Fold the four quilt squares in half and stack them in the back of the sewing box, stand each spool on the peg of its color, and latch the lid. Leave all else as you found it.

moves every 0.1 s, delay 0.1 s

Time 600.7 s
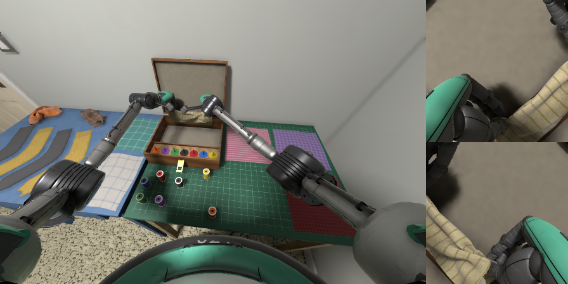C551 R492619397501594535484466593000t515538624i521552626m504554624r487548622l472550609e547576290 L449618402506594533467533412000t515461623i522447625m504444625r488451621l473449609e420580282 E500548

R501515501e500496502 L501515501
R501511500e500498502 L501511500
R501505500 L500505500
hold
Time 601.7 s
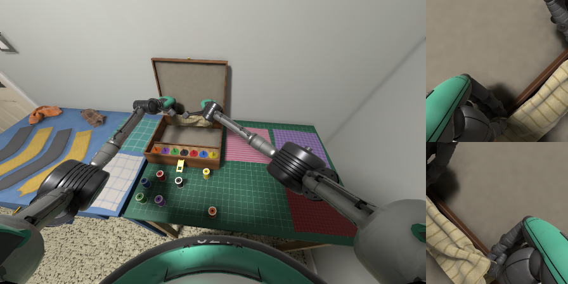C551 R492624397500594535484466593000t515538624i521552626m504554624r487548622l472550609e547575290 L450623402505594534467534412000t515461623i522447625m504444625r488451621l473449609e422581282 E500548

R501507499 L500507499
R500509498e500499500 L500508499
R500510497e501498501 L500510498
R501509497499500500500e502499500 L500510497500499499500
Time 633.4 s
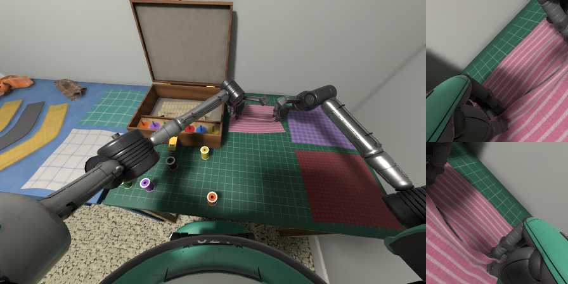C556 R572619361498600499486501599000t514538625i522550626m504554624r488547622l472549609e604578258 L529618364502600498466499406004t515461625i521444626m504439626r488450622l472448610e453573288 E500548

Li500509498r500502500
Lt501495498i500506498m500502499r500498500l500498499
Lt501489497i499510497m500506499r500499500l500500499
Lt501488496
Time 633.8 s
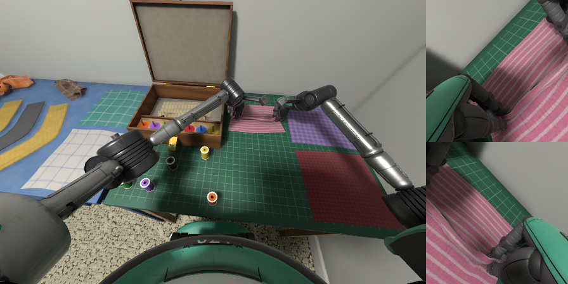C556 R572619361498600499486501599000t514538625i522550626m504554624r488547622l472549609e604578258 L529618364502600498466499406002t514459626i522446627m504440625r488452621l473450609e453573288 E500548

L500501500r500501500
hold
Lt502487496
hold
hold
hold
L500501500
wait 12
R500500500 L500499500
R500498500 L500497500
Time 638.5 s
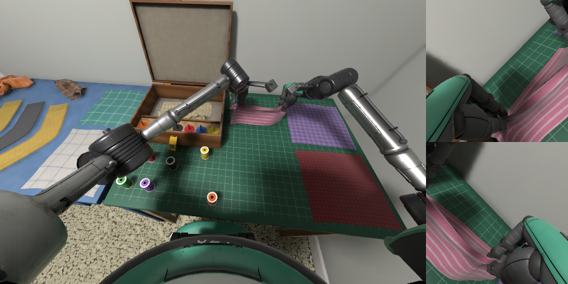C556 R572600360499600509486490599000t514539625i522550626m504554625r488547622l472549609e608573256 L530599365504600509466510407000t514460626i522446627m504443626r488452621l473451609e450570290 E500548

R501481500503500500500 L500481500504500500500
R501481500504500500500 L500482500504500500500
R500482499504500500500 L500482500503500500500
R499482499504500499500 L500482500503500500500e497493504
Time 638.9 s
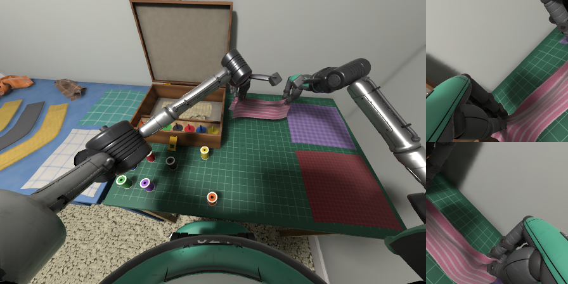C556 R572593361499599514486486598000t514539625i522550626m504554625r488547622l472549609e609572256 L530592365504599514466514407000t514460626i522446627m504443626r488452621l473451609e449569291 E500548

R500481499504500499500 L500482499504500500500
R500481499503500500500 L500481499504500500500
R500482499503500500500 L500481499504500500500
R500482499504499500500t502511497 L500482499504500499500
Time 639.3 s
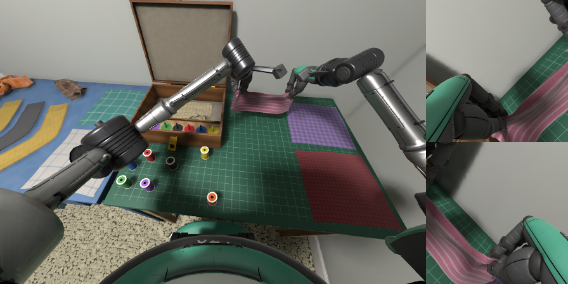C556 R572584360499598520486480597000t514539625i522550626m504554625r488547622l472549609e611570255 L530583365504598520466520408000t514460626i522446627m504443626r488452621l473451609e448566292 E500548

R500482499504499500500 L499482499504500499500
R500481499504500500500 L499481499504500500500
R499481498504500499500 L499481499504500500500
R499482498504500499500 L499481499504500500500
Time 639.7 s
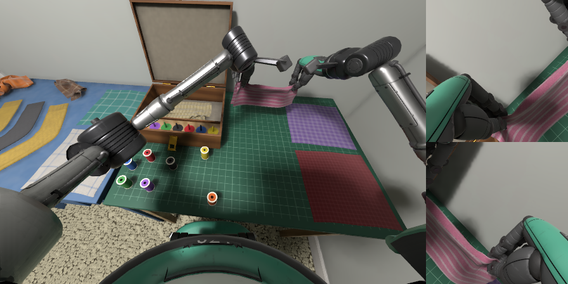C556 R572576360500596526485474595000t514539625i522550626m504554625r488547622l472549609e612568255 L530575365505596526466526410000t514460626i522446627m504443626r488452621l473451609e447564293 E500548

R499482499504500500500 L499482499504500500500
R499482499504500500500 L499482499503500500500
R500483498504500500500 L499483499503500500500
R500486498503500500500 L500486499503500500500
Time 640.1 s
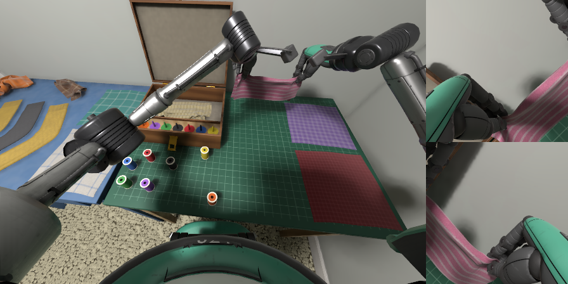C556 R572568360500595532485468594000t514539625i522550626m504554625r488547622l472549609e613567255 L529567365505595531466531411000t514460626i522446627m504442626r488452621l473451609e447562294 E500548

R499490499502500500500 L499489499503500500500
R499492500 L499492499
R500496500501500500500
hold
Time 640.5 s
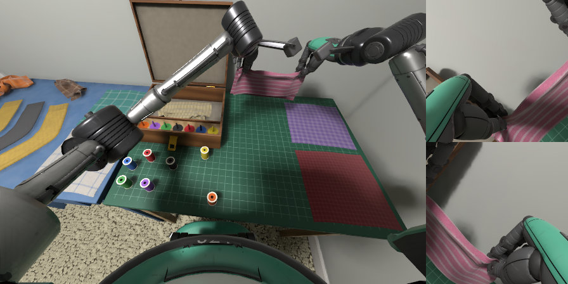C556 R571565360500594534485466593000t514539625i522550626m504554625r488547622l472549609e613567255 L529564365505594534466533412000t514460626i522446627m504442626r488452621l473451609e446562294 E500548

hold
R500499499
hold
hold
hold
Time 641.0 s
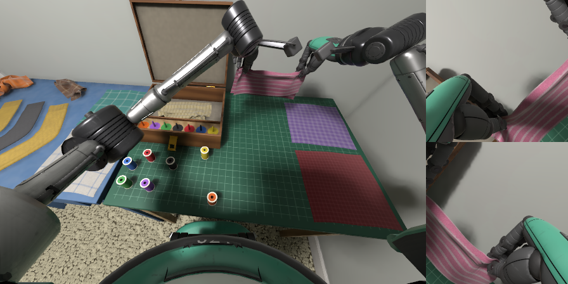C556 R571565360500594535485466593000t514539625i522550626m504554625r488547622l472549609e613567255 L529564365505594534466533412000t514460626i522446627m504442626r488452621l473451609e446562294 E500548

hold
hold
hold
R496499500 L496499500
R491499501 L492498500
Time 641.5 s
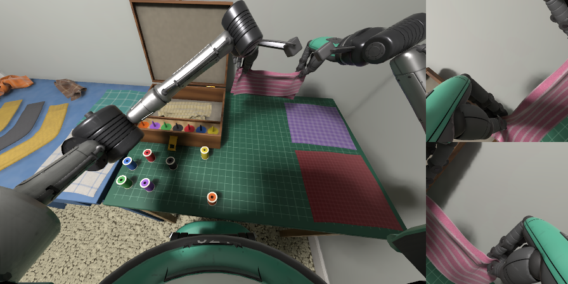C556 R571565360500594535485466593000t514539625i522550626m504554625r488547622l472549609e613567255 L529564365505594534466533412000t514460626i522446627m504442626r488452621l473451609e446562294 E500548

R486498501 L486498501e487500500
R481497501 L482498501e483500499
R477498501500500499500 L478498502500499499500
R475497502 L475497502
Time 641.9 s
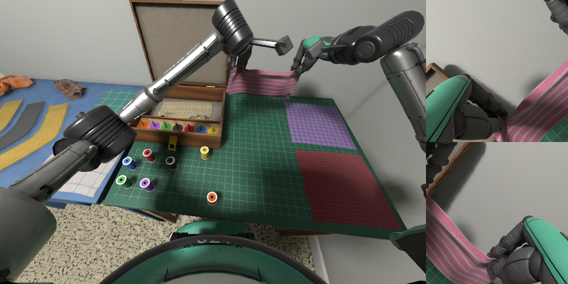C556 R566564360500594535485466593000t514539625i522550626m504554625r488547622l472549609e611568258 L524564365505594534466533412000t514460626i522446627m504442626r488452621l473451609e441562294 E500548

R475497503 L474497502
R474498503500499500500 L474497502
R474498503 L475498503
R475498503 L475499503
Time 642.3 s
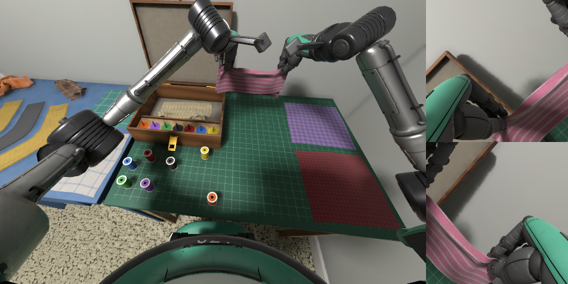C556 R555564361501594535485466593000t514539625i522550626m504554625r488547622l472549609e605570265 L513563366506594534467534412000t514460626i522446627m504442626r488452621l473451609e433563293 E500548

R475498503 L474499504500499500500
R474499503 L474499504
R474499504 L475499504
R474500504 L475499504e480499494
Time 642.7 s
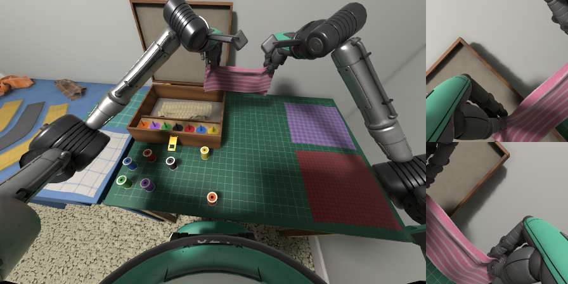C556 R542563363501594534484466593000t514539625i522550626m504554625r488547622l472549609e596571274 L500562368506594534468534411000t514460626i522446627m504442626r488452621l473451609e424565290 E500548

R474499504 L474499504
R473499504 L473499504
R472500504 L472499503
R471500504 L471500504
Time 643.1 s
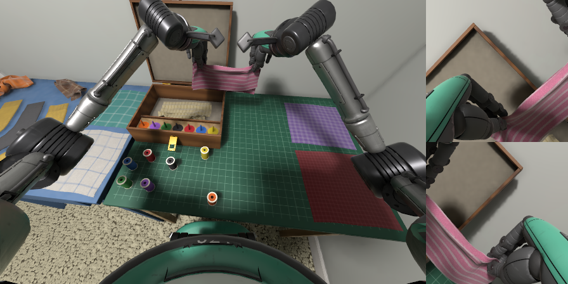C556 R532563365501594534484466593000t514539625i522550626m504554625r488547622l472549609e590571278 L490562370506594534468534411000t514460626i522446627m504442626r488452621l473451609e417564287 E500548

R471500504e482496513 L471501504
R472500504 L472500504
R473500504 L472500505
R472500505 L472500505501500500500
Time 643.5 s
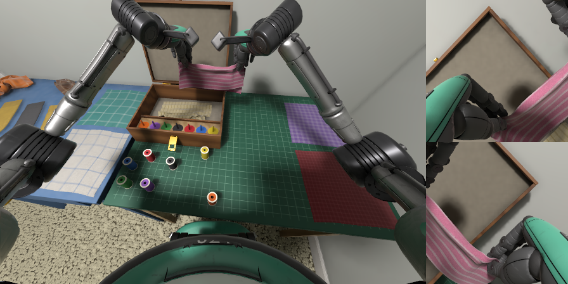C556 R518563367501594534484466593000t514539625i522550626m504554625r488547622l472549609e579570285 L476562372506594534468534411000t514460626i522446627m504442626r488452621l473451609e408564283 E500548

R473500506 L473500506
R475500506 L475500507
R477501507 L477501508
R478501509 L479501508
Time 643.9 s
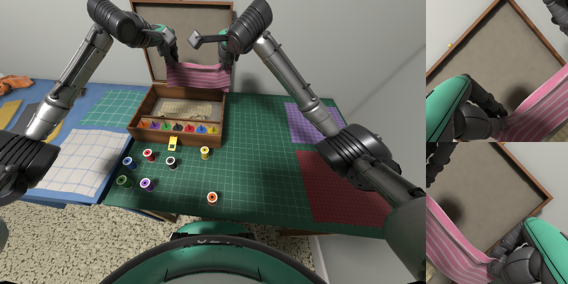C556 R507563370501594534484466593000t514539625i522550626m504554625r488547622l472549609e570568289 L465563375506594534468534412000t514460626i522446627m504442626r488452621l473451609e403564279 E500548

R480501510 L480501509
R483501510 L482501510
R485503513 L484503513e497495500
R486507515500499500500 L486506516
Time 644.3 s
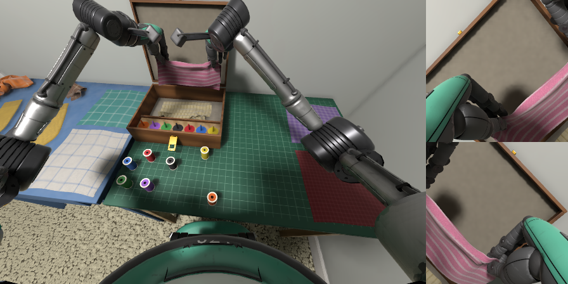C556 R499564374501594534484466593000t514539625i522550626m504554625r488547622l472549609e565567291 L457563379506594534468534412000t514460626i522446627m504442626r488452621l473451609e402563278 E500548

R487512517 L487512518
R488517518 L488517518
R491519515 L491519514
R495520510 L495520510
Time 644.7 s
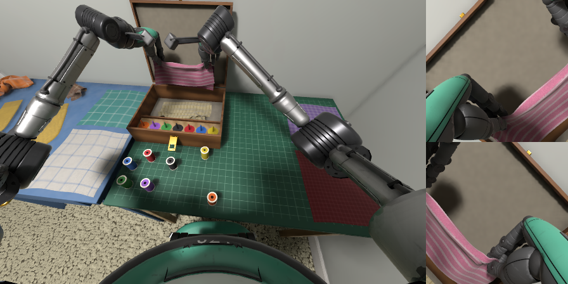C556 R493570382501594534484467593000t514539625i522550626m504554625r488547622l472549609e557565292 L451570387506594534468534412000t514460626i522446627m504442626r488452621l473451609e403563279 E500548

R498522505 L498522505
R499522503 L500523503
R500522502 L500522502
R500520501e503506497 L500521501
